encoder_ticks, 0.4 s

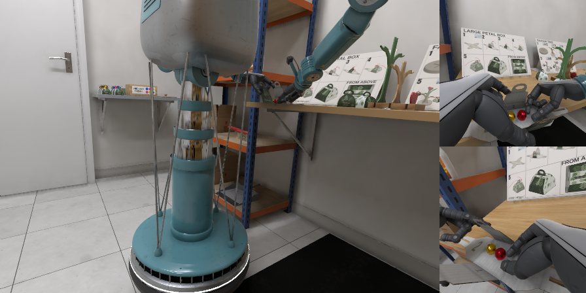R joints 53 44 -100 98 142 10 -17, 399 -45 792, -16 79 -59, 99 14 -8, 2, tips 16 32 124, 17 56 124, 6 44 73. L joints -2 27 -37 113 20 -22 48, 373 18 834, 11 -76 -64, -97 5 -23, 58, tips 16 2 125, 15 -99 125, 6 -44 74. Torso joints 329. Base. Camera -379 -714 785, 56 80 -21, 83 -56 5
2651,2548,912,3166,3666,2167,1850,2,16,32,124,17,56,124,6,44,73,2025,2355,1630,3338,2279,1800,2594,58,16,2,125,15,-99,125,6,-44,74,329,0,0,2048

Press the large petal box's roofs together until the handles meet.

2649,2546,911,3161,3666,2168,1850,5,15,33,124,15,60,125,6,44,73,2121,2390,1592,3314,2406,1751,2628,42,15,-15,124,16,-85,126,6,-43,74,329,0,0,2048
